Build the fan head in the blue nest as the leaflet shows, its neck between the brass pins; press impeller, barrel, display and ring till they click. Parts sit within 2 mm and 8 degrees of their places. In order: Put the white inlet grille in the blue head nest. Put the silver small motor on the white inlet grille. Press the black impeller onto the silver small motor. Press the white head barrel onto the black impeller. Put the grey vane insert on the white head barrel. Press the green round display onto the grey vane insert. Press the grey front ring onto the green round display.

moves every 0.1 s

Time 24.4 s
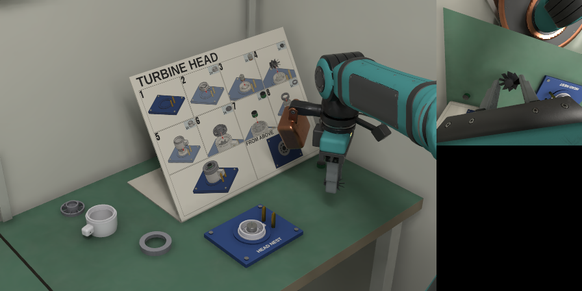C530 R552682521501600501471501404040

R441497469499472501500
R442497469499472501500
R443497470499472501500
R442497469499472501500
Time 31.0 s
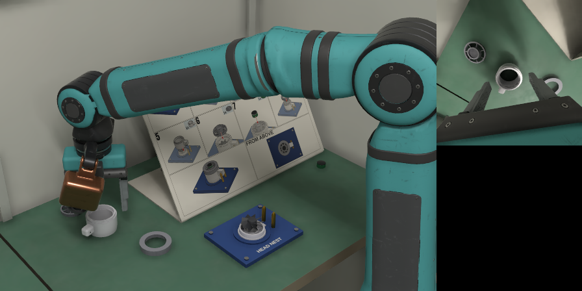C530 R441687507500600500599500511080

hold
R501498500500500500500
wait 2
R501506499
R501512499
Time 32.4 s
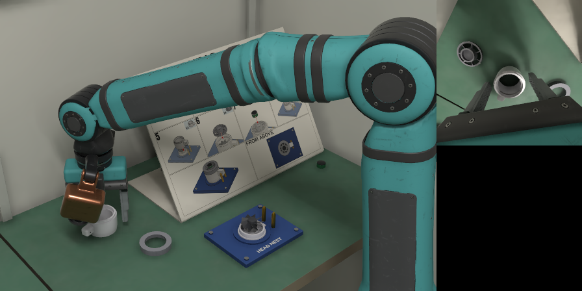C530 R441693507500600500599500511070

hold
hold
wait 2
R501494499
R501488499500501500500
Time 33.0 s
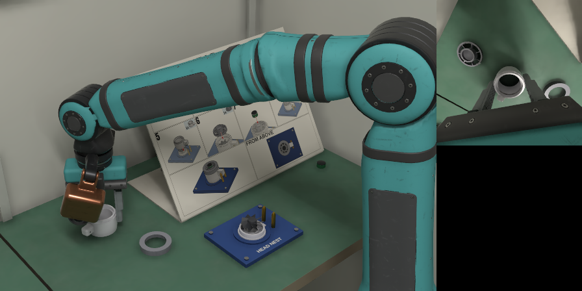C530 R441692507500600500599500511058

R504478496500505500500
R508472491500510500500
R516472481500521500500
R523477472500531500500
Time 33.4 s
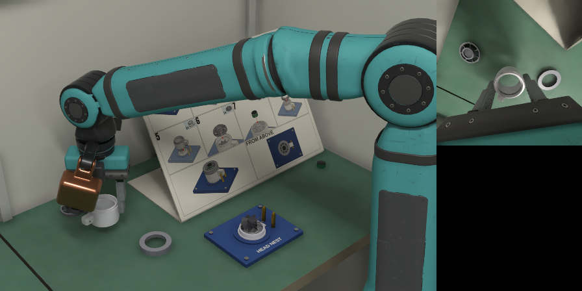C530 R444684503500600500600500496058

R527486466500538500500
R529492464500541500500
R530495464500542500500
R530497464500542500500
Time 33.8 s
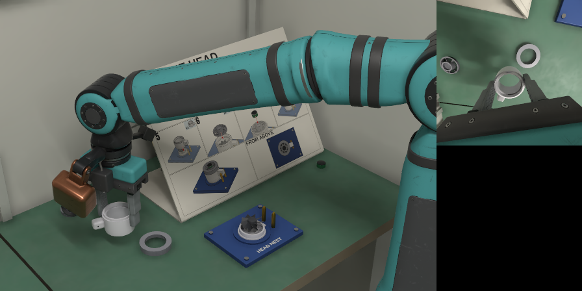C530 R453682491500600500587500451058

R530496464500542500500
R530496464499542500500
R531497466499542500500
R531497470499542500500
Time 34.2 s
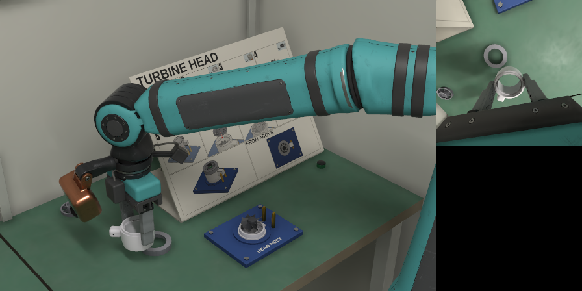C530 R463681480500600500554500416058

R531497475500542500500
R531497481500543500500
R531497486500543500500
R531497491500542500500
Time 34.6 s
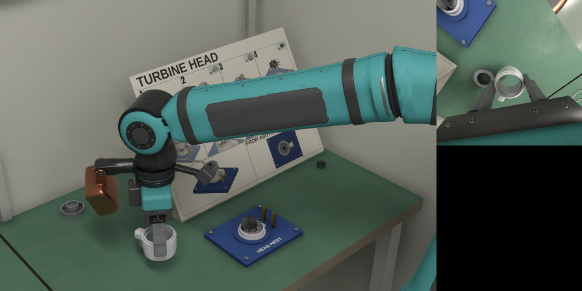C530 R474680474500600500507500400058

R532496497500542500500
R532497503500542500500
R533497509500542500500
R532497513501542500500
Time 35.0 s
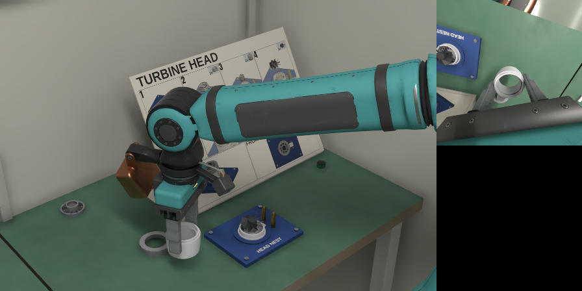C530 R484679475500600499459499409058

R533497518501542499500
R533496523501542499500
R533496526500542499500
R534497528500542500500
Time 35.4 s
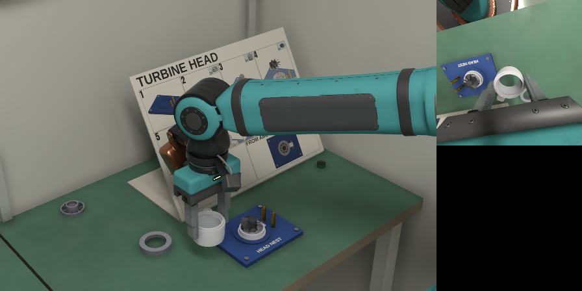C530 R495679483500600499421499439058

R534497529501542500500
R534497529501542499500
R534497529501542499500
R533498529501541499500
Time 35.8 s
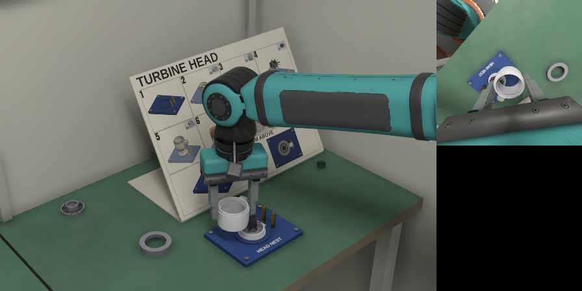C530 R506678493500600499401499483058

R530501526501536499500
R525505522501530499500
R516508514500519499500
R508508507500510500500
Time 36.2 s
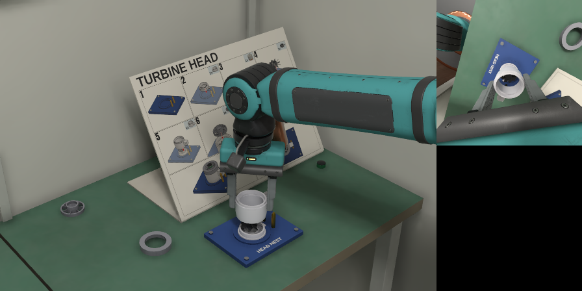C530 R513680499500600500401500516058

R503506502
hold
hold
R500499500
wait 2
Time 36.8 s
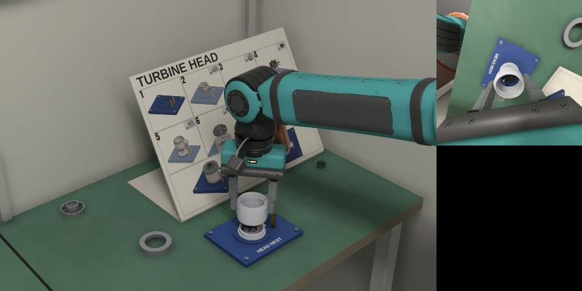C530 R513681500500600500401500517058

R501504500
R501509499500499500500
R501513499
R501513499
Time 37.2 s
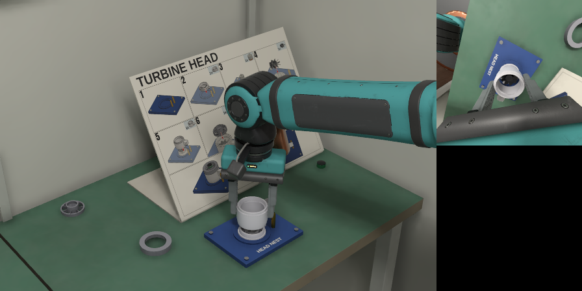C530 R513684500500600500401500516058

R501510500
R500505500
hold
hold
hold
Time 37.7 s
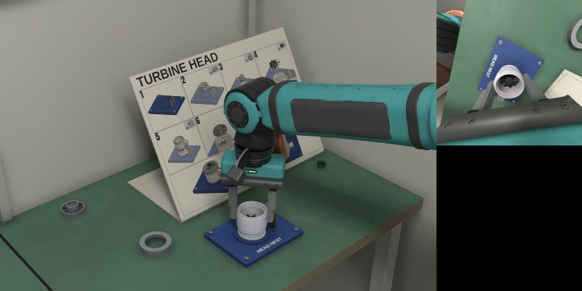C530 R513686500500600500401500516058

R501504499
R501509499
R501511499
R501510500
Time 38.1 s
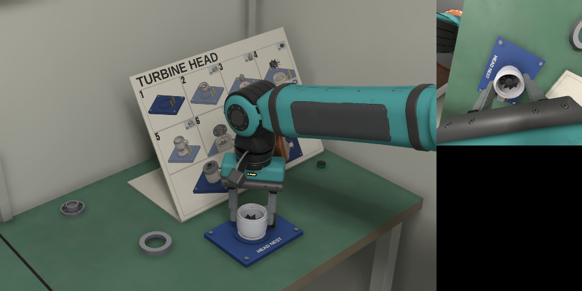C530 R513688500500600500401500516058

R501512500
R500514500
R500516500
R500516500
